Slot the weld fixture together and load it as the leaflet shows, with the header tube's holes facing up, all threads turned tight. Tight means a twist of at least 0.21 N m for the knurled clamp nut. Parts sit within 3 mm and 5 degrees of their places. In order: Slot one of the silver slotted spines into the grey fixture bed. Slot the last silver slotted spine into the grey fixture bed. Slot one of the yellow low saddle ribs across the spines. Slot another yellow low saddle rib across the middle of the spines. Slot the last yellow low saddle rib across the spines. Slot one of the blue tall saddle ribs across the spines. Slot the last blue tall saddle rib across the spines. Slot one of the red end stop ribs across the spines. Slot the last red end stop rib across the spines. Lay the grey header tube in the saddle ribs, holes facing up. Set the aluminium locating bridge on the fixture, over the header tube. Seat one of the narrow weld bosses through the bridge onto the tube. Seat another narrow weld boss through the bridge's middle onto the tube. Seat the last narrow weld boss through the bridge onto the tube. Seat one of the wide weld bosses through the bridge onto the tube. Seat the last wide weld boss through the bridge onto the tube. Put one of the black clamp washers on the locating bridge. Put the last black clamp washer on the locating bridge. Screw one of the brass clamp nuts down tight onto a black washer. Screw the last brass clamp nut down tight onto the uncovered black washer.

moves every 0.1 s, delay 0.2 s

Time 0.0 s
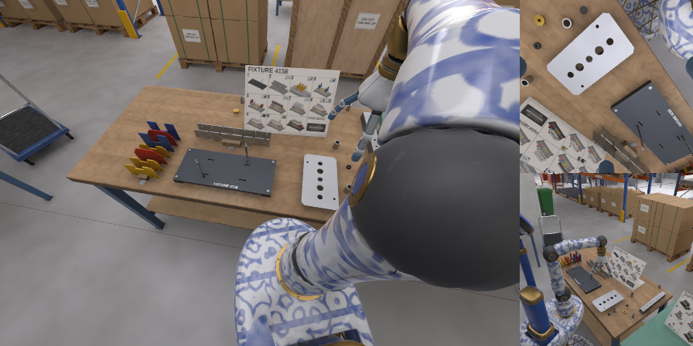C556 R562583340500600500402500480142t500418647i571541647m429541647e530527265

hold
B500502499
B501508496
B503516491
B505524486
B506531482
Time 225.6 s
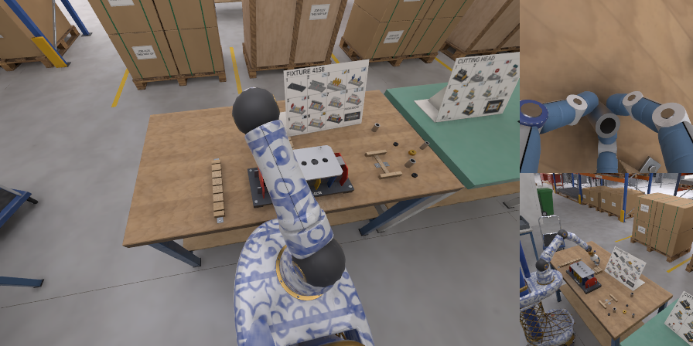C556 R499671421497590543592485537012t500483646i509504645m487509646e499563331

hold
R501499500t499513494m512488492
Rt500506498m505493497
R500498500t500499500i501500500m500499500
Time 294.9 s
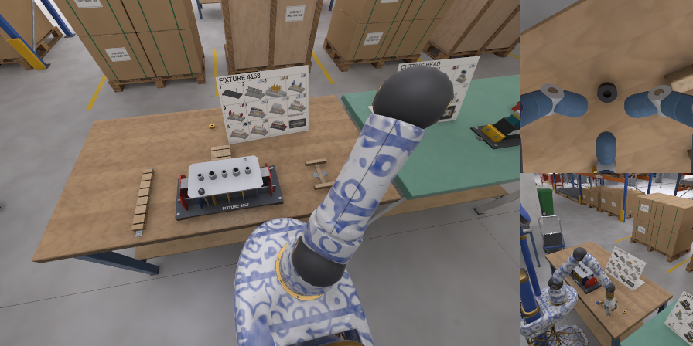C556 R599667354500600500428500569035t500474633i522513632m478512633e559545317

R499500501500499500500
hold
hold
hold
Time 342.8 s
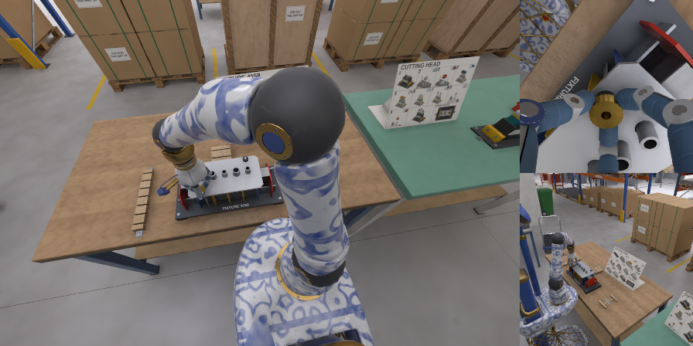C556 R451637327500600500471500596023t500480646i518508646m485512646e511532292

R500499499500528499500i470492483m519477484
R500499499500525500500
R500499500500519500500i469494483m517475484
R501498499500513500500i469497484m517473483
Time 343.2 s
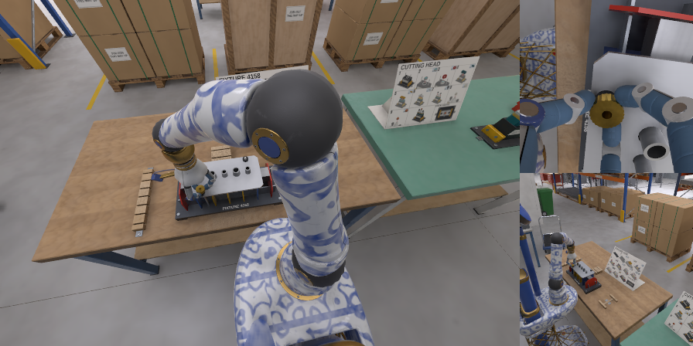C556 R451637327500600500525500597023t500480646i519505646m487514645e510532291

R501499499500510500500i469499484m516471483
R502499499500509500500i469501485m516470483
R501499499500498500500
Ri469502485m515469483
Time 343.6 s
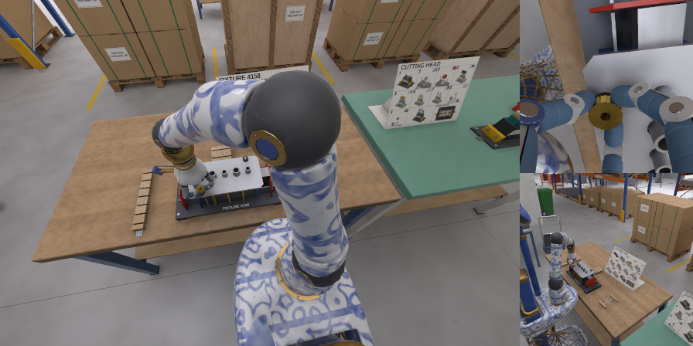C556 R451637327499600500545501589022t500480646i518503645m488515646e510532290

Rt501520489i469503485m515468482
hold
Rt501520489i469503485m515467481
Rt501513494i479502491m515479488
R501498499500500500500t500503499i495500499m503494499
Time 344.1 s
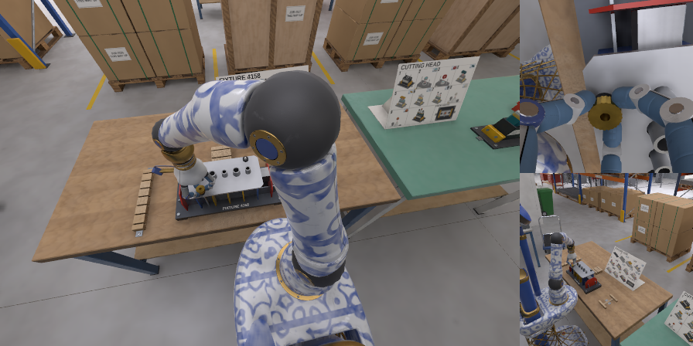C556 R451637327499600500543500590022t500481646i517504645m486515646e510532290

R501498499500499500500t500499500i501500500m499500500
R501497500t500498500i501501500m499500500
R501494500i501501499m498500499
R501485500t500498499i501502499m498500499
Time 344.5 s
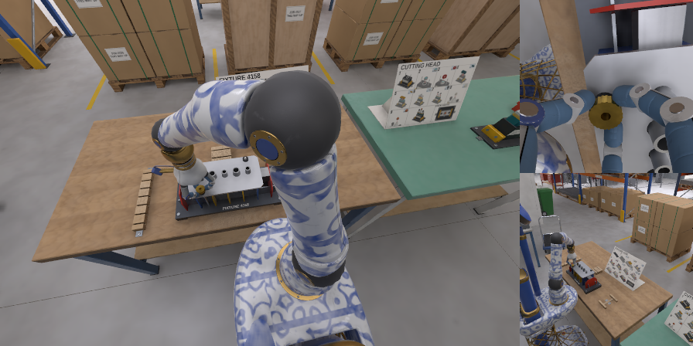C556 R451637327499600500542500591025t500479646i519504646m486517647e510532290

R500478500t500493500i506506500m492501500
R500473500t500491500i507509500m490501500
R500475500t500494501m491500501
R500485500t500497501i502505501m495499501
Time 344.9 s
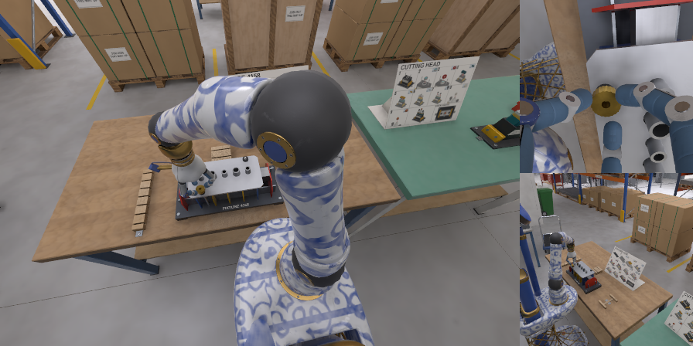C556 R451632327499600500542500591032t500476645i522507646m482517646e512531289

hold
Rm499499500
hold
R500499500 B500501500
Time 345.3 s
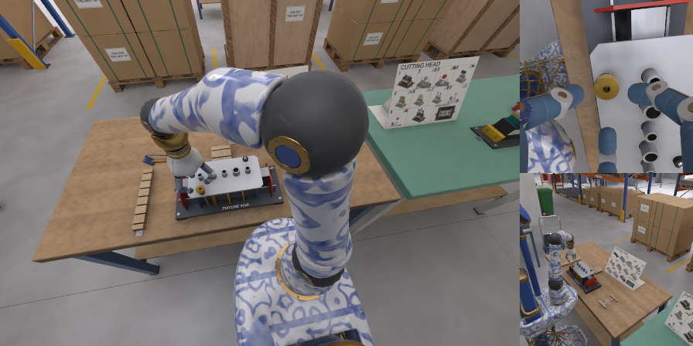C556 R451625327499600500542500591046t500469647i527515647m474516647e514530287

B500505500
B500511500
B500519500
B500526500
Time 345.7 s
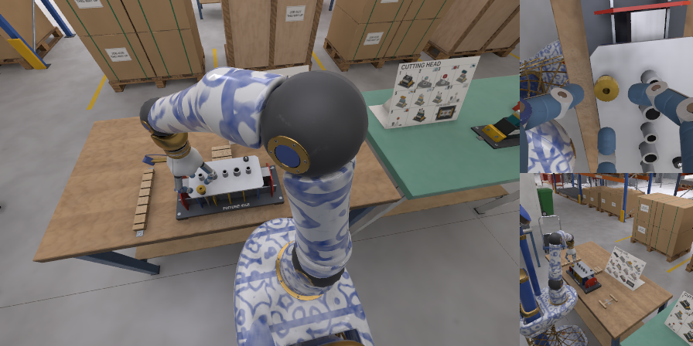C556 R451625327499600500542500591046t500469647i527515647m473516647e514530287

B499533500
B499538500
B499542500
B500545501
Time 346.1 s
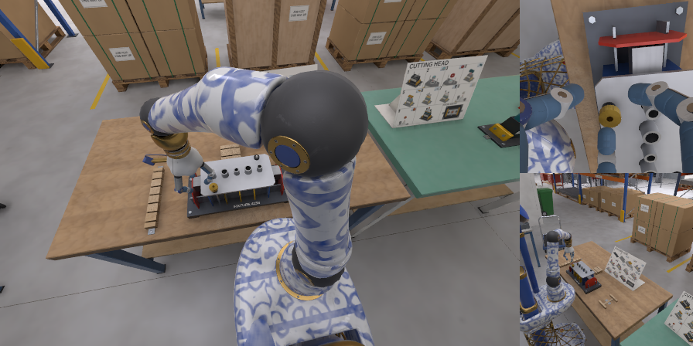C556 R451625327499600500542501591046t500469647i527515647m473516647e516530287

B499548501
B499549500
B499549500
B500547500
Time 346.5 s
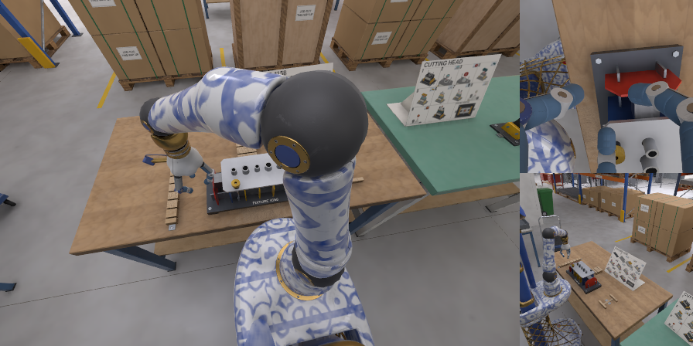C556 R451625327499600500542500591046t500469647i527515647m473516647e516530287

B500544500
B499540500
B499536500
B500530500
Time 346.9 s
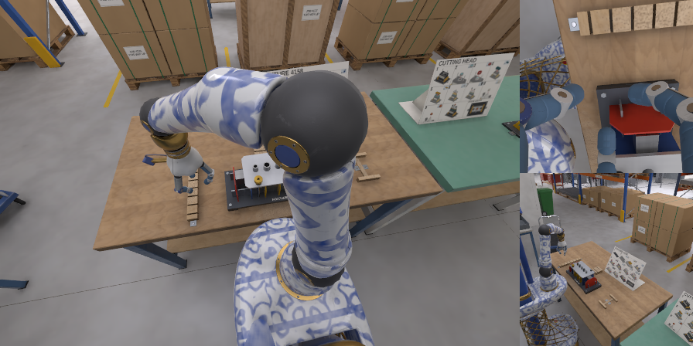C556 R451625327500600500542500591046t500469647i527515647m473516647e516530287

B500523501
B500515501
B500508500
hold
